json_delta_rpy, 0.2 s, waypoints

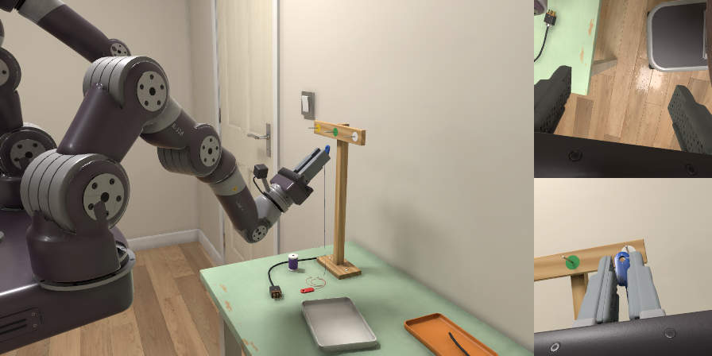R 609 -90 1121, 75 -20 63, -25 -97 0, 15. L 267 106 1130, 10 -31 -94, -95 24 -18, 94. Base. Camera -70 -764 1314, 59 76 -25, 79 -62 -1

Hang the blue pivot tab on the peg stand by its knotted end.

{"right": {"position": {"x": 21.0, "y": -8.8, "z": 24.0}, "rotation": {"roll": -0.5, "pitch": 0.4, "yaw": -0.6}, "grip": 0.00}, "left": {"position": {"x": 0.4, "y": -0.9, "z": 0.1}, "rotation": {"roll": 0.0, "pitch": -0.1, "yaw": 0.0}}, "base": {"forward": 0.2, "left": -0.2, "turn_left": 0.0}}
